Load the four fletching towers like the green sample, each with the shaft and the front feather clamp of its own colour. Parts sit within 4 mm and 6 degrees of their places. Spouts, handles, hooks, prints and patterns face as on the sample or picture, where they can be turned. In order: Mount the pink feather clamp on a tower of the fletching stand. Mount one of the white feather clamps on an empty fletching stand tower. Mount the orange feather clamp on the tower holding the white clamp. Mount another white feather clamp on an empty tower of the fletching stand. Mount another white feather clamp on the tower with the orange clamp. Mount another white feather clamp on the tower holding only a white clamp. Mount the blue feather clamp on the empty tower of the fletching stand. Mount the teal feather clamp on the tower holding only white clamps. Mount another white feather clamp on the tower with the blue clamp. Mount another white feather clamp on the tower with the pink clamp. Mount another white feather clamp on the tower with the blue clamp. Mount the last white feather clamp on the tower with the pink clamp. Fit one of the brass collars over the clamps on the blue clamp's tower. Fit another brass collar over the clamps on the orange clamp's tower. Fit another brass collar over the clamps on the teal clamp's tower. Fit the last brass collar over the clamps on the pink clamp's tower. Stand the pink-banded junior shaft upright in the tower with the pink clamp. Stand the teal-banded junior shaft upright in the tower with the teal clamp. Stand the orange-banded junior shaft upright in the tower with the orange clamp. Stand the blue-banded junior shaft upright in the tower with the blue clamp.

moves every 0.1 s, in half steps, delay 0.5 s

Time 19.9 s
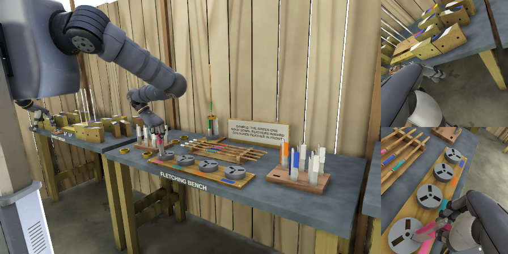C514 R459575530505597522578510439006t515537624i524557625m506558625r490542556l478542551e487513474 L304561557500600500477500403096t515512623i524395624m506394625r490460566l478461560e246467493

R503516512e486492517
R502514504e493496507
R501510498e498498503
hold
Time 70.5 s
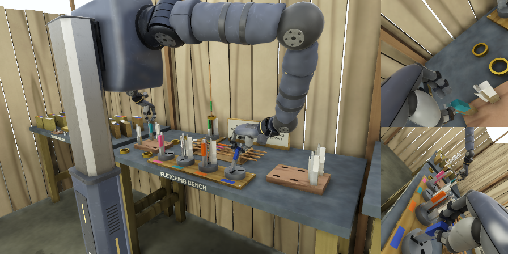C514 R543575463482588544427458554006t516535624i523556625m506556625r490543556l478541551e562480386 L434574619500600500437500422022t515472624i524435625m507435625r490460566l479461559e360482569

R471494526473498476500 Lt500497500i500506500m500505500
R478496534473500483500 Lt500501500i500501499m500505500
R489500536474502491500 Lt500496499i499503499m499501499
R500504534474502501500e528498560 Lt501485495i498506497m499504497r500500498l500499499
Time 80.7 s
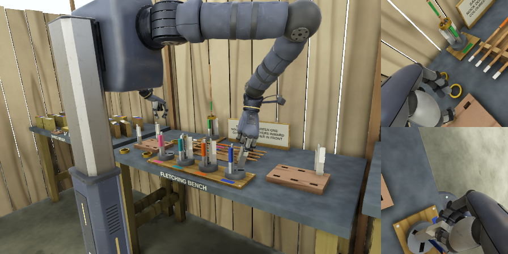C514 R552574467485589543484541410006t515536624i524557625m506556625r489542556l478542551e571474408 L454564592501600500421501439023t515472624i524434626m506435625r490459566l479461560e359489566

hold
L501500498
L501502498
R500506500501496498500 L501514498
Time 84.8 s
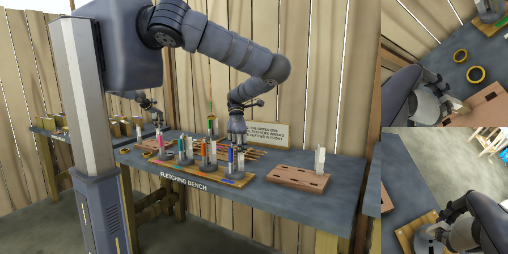C514 R549580479499600500487500401006t515536624i524557625m506556625r489542556l478542551e565504434 L447582609500600500437500423006t514464624i523443625m505443625r490458556l478458551e363499564

Rt500498500i500502500m499502500 L500478500
R500500500t500497500i500503500m499503500 L501466498500498500500
R498490499t500497500i500504500m500504500 L505454494
R498476499t500495500i500506500m500507500r500500503l501498502e511484498 L509450484498496503500
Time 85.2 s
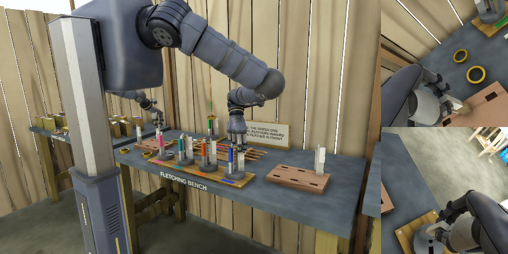C514 R549580479499600500487500401006t515536624i524557625m506556625r489542556l478542551e559514430 L447582609500600500437500423006t514464624i523443625m505443625r490458556l478458551e363499564

R504456498502504501500r500499504l501498503e522468496 L524456463496490509500
R508442499502512504500r500498507l501498506e526458492 L539470439492484514500
R518450496506528509500m501501500e521464478 L554486415490480517500
R529466494509546514500r500500504 L563496402488476521500
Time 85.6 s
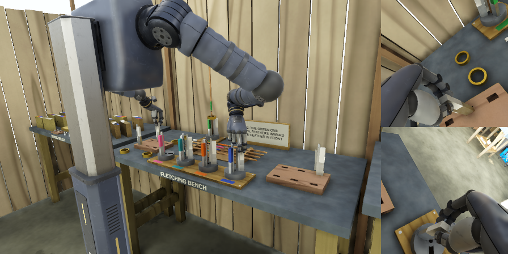C514 R549580479500600500487500401011t515533624i524559625m506559625r489542556l478542551e559515430 L447577609500600500437500422006t514464624i523443625m505443625r490458556l478458551e362497565

R537484490513562517500r500500502l500500502 L567500398485474521500e594580506
R540496489516570519500r500500502l500500502 L567500398485472521500e606576503
R541502488518574520500 L565502396483474520500
R541502488519574518500r500500502 L563504395482474522500
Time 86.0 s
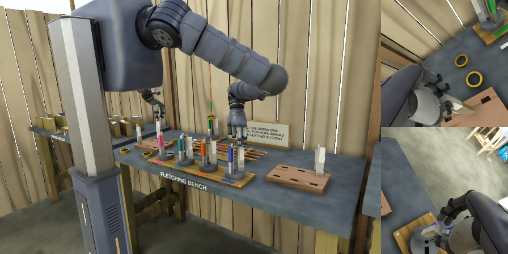C514 R549572479499600501483501401021t515528624i524565625m506565625r490541560l478540554e563509429 L451569601495600497443494418006t514464624i523443625m505443625r490458556l478458551e364497566

R541502488520574517500l501500501 L557506403483476520500
R541502488521576515500 L550508413484478516500
R541502488521576515500 L534516436487482511500t502478491m500512494
R540502489521574515500 L518524458491488509500
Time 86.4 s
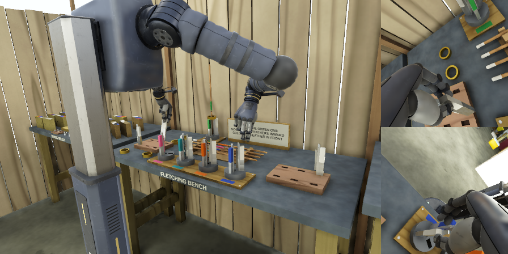C514 R556567477490599512445505417022t515528624i524565625m507565625r490541564l478539558e564505419 L464568580482597485461479410006t514464624i523443625m505443625r490458556l478458551e382513567

R540502489519574514500 L502524480
R540502489518576513500 L496518495
R541502490515576513500 L494510501498500499500
R543502492515576513500
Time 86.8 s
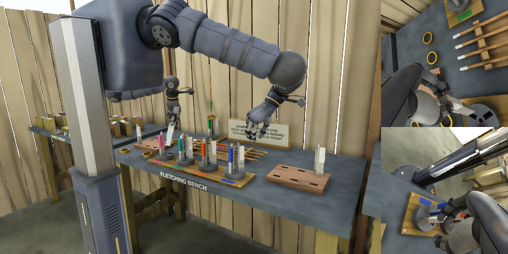C514 R565567476490594532409504460022t515528624i524565625m507565625r490541566l479539560e563502404 L476569559474591469481464409006t514464624i523443625m505443625r490458556l478458551e404526562

R545502493514576515500
R546502491511576515500
R549502493507576517500
R552502493503576520500
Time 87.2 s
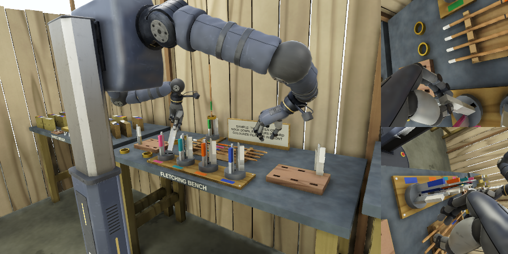C514 R574568474503588547401496514022t515528624i524565625m507565625r490541566l479539560e558498390 L478573553472589464487460409006t514464624i523443625m507443625r490458556l478458551e409529559

R555500495500576520500
R558500495496576522500
R552500496495564521500
R544500497494550518500
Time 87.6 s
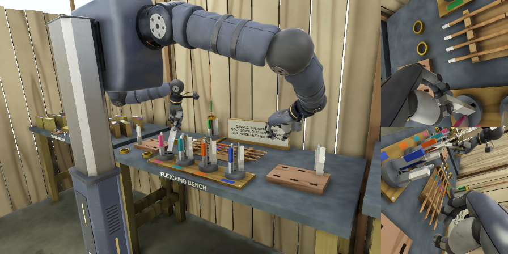C514 R585568472521585548425482564022t515528624i524565625m507565625r490541566l479539560e555492380 L478574553472589464487459410006t514464624i523443625m507443625r490458556l478458551e408529558

R538500498494542515500
R537500497494538515500
R534498497494532515500e521478522
R530498497496530516500e518480520
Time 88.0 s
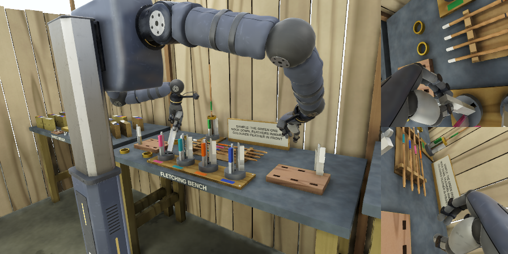C514 R597568470530589533474474593022t515528624i524565625m507565625r490541566l479539560e554488377 L478574553472589464487459410006t514464624i523443625m507443625r490458556l478458551e408529558

R528500495496528516500e520480524
R527500497495528514500e518486523
R528500498495526514500
R524500498496520512500e505512511
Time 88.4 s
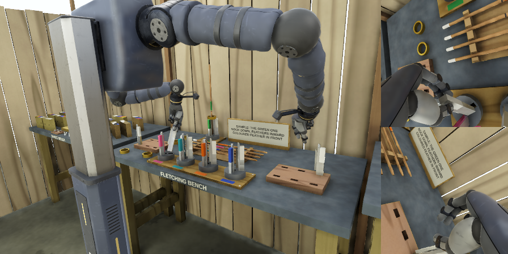C514 R606569469528594519509478597022t515528624i524565625m507565625r490541566l479539560e558483381 L478574553472589464487459410006t514464624i523443625m507443625r490458556l478458551e408529558

R517500497497514508500e496518499
R510502500496510505500e492526497 L500500500
R510500507498508506500e490538497
R512500501497510508500e481546492
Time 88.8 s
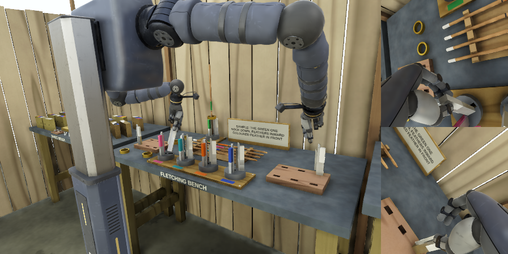C514 R612569468520597511531483594022t515528624i524565625m507565625r490541566l479539560e561479385 L478574553472589464487459410006t514464624i523443625m507443625r490458556l478458551e408529558

R514500495498512506500e479552492
R515498496498512506500e480550498
R512498497498510506500e482548502
R514496498498510506500e484546506
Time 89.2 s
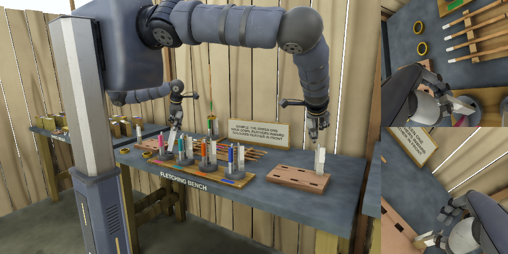C514 R615569468515599506543488590022t515528624i524565625m507565625r490541566l479539560e561483386 L478574553472589464487459410006t514464624i523443625m507443625r490458556l478458551e408529558

R513498499498510506500e483546510
R514498498498510506500e482548514
R517500497497514508500e482552522
R518500496496516509500e486552529
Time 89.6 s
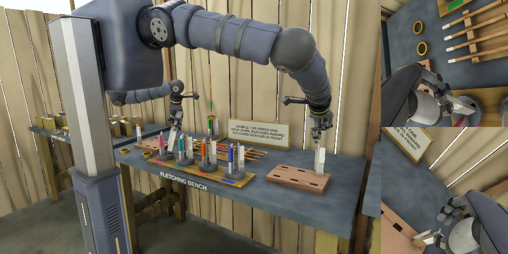C514 R618569467510599504550492586022t515528624i524565625m507565625r490541566l479539560e557493385 L478574553472589464487459410006t514464624i523443625m507443625r490458556l478458551e408529558

R512500497497512508500e491534523
R504500501
hold
hold
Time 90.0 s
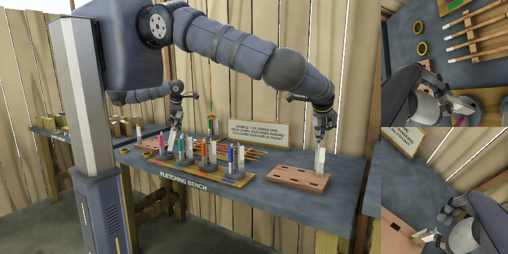C514 R620569467505600502556496582022t515528624i524565625m507565625r490541566l479539560e554503387 L478574553472589464487459410006t514464624i523443625m507443625r490458556l478458551e408529558

R500512500 L501504498506502502500
R500530500 L502510497509506501500
R499548502 L502510497506504502500
R499556502t500503500i500497500m500496500 L502508501
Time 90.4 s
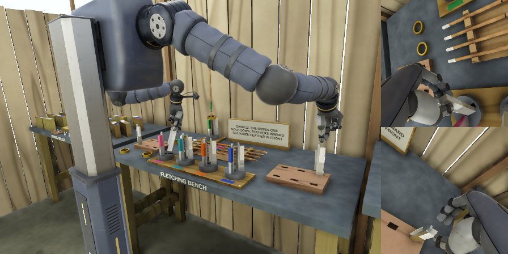C514 R623569466500600500563500578022t515528624i524565625m507565625r490541566l479539560e552511392 L478574553472589464487459410006t514464624i523443625m507443625r490458556l478458551e408529558

R499546502t500504500i500496500m500495500 L503504502504500501500
R500526500t500504500m500495500 L506502499508500499500
R500510500t500504500i500496500m500495500 L505498486520500497500
R500502500t500503500i500496500m500495500 L502494474528500495500e512506494
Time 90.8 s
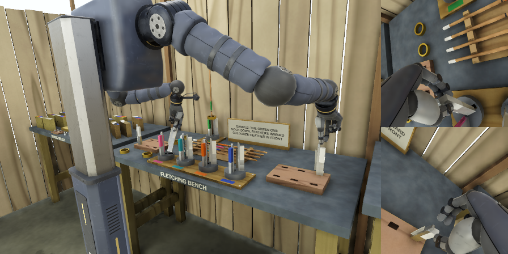C514 R623572466500600500563500578022t515528624i524565625m507565625r490541566l479539560e551512393 L478575553471590467486462409006t514464624i523443625m507443625r490458556l478458551e409529558

Rt500503500i500496500m500495500 L500494466531500495500e512506494
Rt500504500i500496500m500494500 L499494464530500492500e525478523
Rt500499500i500495500m500500499 L488498469528500488500e519464538
Rt500506498i499498499m499497498 L476500478522500484500e495478524
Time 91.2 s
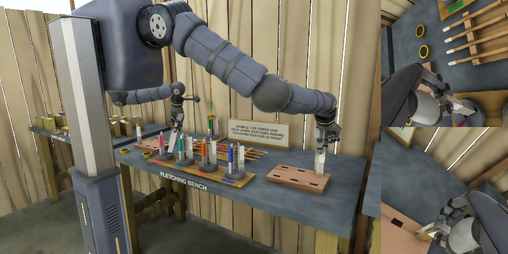C514 R623581466500600500563500578015t515531624i524562625m507561625r490541566l479539560e550516396 L479576553471591471485466407006t514464624i523443625m507443625r490458556l478458551e410529558

Rt501516495i498495498m499493496r500500497l500500498 L470506481514500481500e468498504
Rt503525490i498492496m499488495 L467508484509502477500
Rt503525490i498489496m499488494l501500497 L468510489506500477500
Rt503525490i498488495m499487494r500500497l501501497 L475514494503500482500
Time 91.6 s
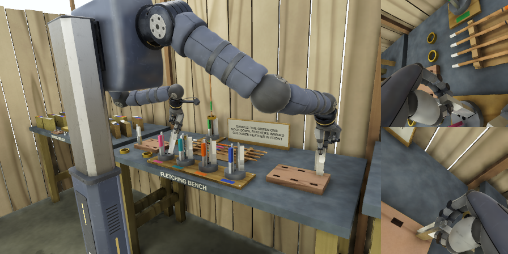C514 R623581466500600500563500578009t515533625i524558625m507557626r490541566l479539560e550516396 L479575547475596491484487402006t514464624i523443625m507443625r490457556l478458551e413529558

Rt503524490 L485516497501500488500
Rr500500497l500500498 L494516498
Rr500500497l500500498 L498512499
hold
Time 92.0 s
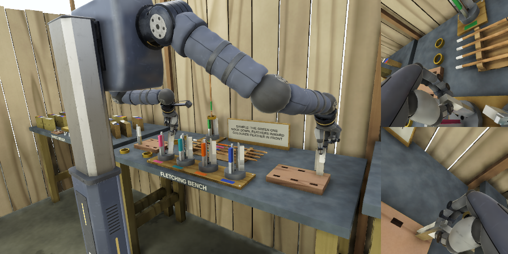C514 R623581466500600500563500578006t515535624i523557625m507556625r490541564l479539558e550516396 L474576543489599504483502401006t514464624i523443625m507443625r490458556l478458551e408526561

Rr500501497l500501498
hold
Lt503479492i498511496
R500496500t502524490r500501498l500501498 L500502500t501490497i499505498m499506497
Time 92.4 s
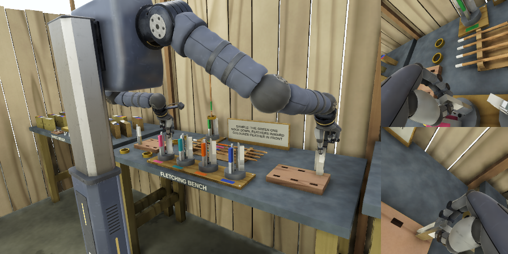C514 R623581466500600500563500578006t515535624i523556625m507556625r490541561l479540555e550516396 L471579542498600505484505401006t514464624i523443625m507443625r490457556l478458551e401526561

R500490500 L500504500t500501500i500499500m500499500
R500478500 Lt500502500i500498500m500498500
R500464500 L500502500t500503500i500497500m500497500
R493452503501494498500 L500492500t500503500i500496500m500496500
R484446506503484500500 L499480502t500505500i500494500m500494500r500501502l500501501
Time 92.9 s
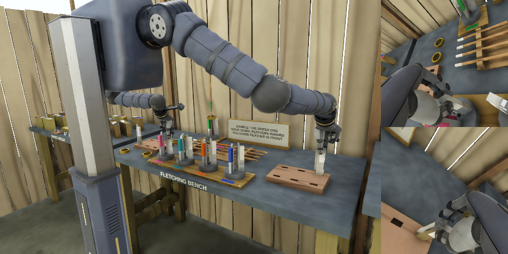C514 R623581466500600500563500578006t515535624i523556625m507556625r490541558l478541553e550516396 L471580542498600505484505401006t514464624i523444625m507443625r490457556l478458551e401526561

R469456509506468502500 L498464503500504500500t501504500r500501504l501503503
R451472517509450501500 L495448504500508500500r500503505l500502505e496478522
R436486523512436501500 L490446510497522500500r500501506l500501503
R428496527513428502500 L483458520496540502500l500500502
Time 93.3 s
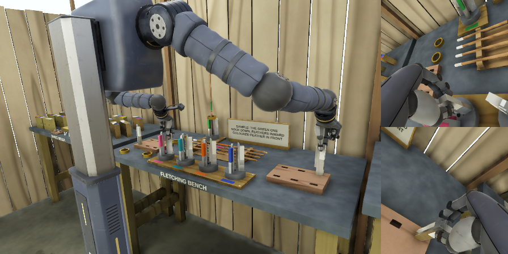C514 R623577466500600500563500578006t515535624i523556625m507556625r490542556l478541551e551514394 L471580542498600505483504401011t514467624i524441625m506441625r490457556l478458551e401527561

R426500531514424505500 L476476530496556502500i500499500r500499503l501500502
R425500532513422507500 L467492535496568502500r500500502
R426500531511422508500 L463500537499574504500r500500502
R426500531510422510500 L462500539503576502500l500500502
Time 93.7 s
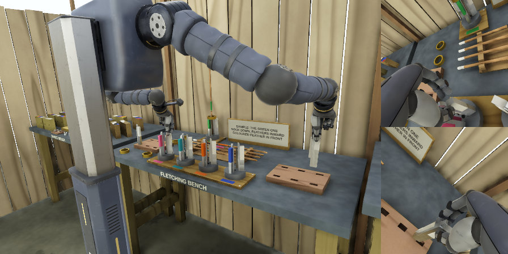C514 R616568468500600504544497590006t515535624i523556625m507556626r490542556l478541551e551510390 L471573543498600505481504402021t515471624i524436625m506435625r490459560l479461554e401524563

R426502531509422511500 L462500539507576500500r500500501
R426502531508422513500 L460502538510574497500l500500502
R427502533504424515500 L459504540513574492500
R427500533502424514500e513512598 L458502541517574490500
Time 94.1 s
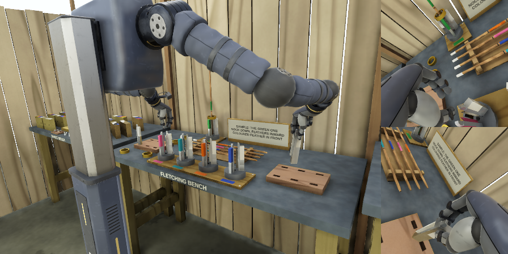C514 R601568475493599511492488599006t515535624i523556625m507556626r490542556l478541551e551513394 L466567548498600503446501416021t515471624i524435625m506435625r490459564l479461557e387509571

R425500535501422513500e512504600 L457504543521572485500
R425500535498422513500e516486598 L457504543521570481500
R443500528497440510500e518478577 L464502533517554483500
R467500515498464506500e510484547 L477500518510532490500
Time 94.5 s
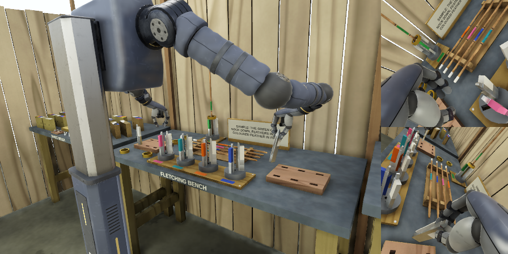C514 R585568481479597511441479578006t515535624i523556625m507556626r490542556l478541551e555516407 L458567556499600509410503457022t515471624i524434625m506435625r490460566l479461559e367489571

R483502507498482503500e504492525 L488502506506518495500
R488500503498486503500e502494521 L495500504505512496500
R486500505498486503500e502494521 L492502504505512496500
R485500507499486502500e502494518 L493500510505512494500
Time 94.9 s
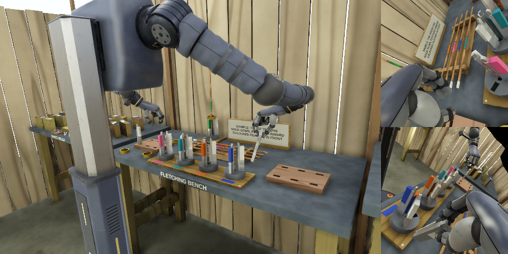C514 R568568488467594496411471534006t515535624i523556625m507556626r490542556l478541551e558516427 L450568566517597520402515510022t515471624i524434625m506435625r490460566l479461559e355476566

R487500508499488502500e502494518 L490502507504512495500
R485500507499488502500e502494518 L493500507505512496500
R485500507500486503500e500494520 L494500508506512495500
R486500505500486503500e502494518 L493500507505512494500
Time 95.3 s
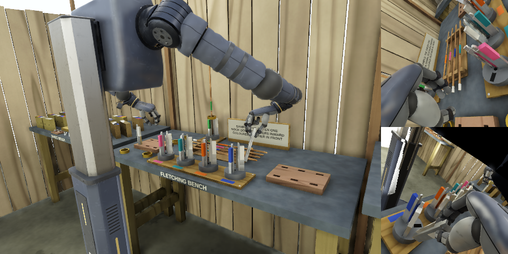C514 R563568490466593488407468516006t515535624i523556625m507556626r490542556l478541551e560513435 L447568568526594522406519528022t515471624i524434625m506435625r490460566l479461559e352475564

R486500505498486503500e499494522 L490502507504512495500
R471502513496472505500e496490544 L482502519513526492500
R449504523495450506500e491482575 L471502531522546486500
R448512521495448506500e490478579 L462502539527560487500
